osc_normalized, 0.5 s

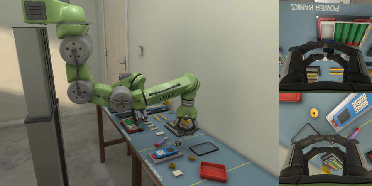R 545 -274 90, 0 0 -100, -88 48 0, 0, tips 18 -8 130, 18 5 130, -18 6 130, -18 -7 130. L 386 -14 52, 5 1 -100, -18 98 0, 6, tips 18 11 131, 18 -12 131, -18 -12 131, -18 11 131. Base. Camera 115 -1043 580, 24 92 -32, 97 -26 0

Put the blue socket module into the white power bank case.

[0.001, -0.001, -0.001, 0.000, 0.000, 0.000, 1.00, 0.000, 0.000, 0.000, 0.000, 0.000, 0.000, 0.000, 0.000, 0.000, 0.000, 0.000, 0.000, -0.142, -0.046, -0.085, 0.001, 0.005, 0.000, 1.00, 0.000, 0.000, 0.000, 0.000, 0.000, 0.000, 0.000, 0.000, 0.000, 0.000, 0.000, 0.000, 0.000, 0.000, 0.000]
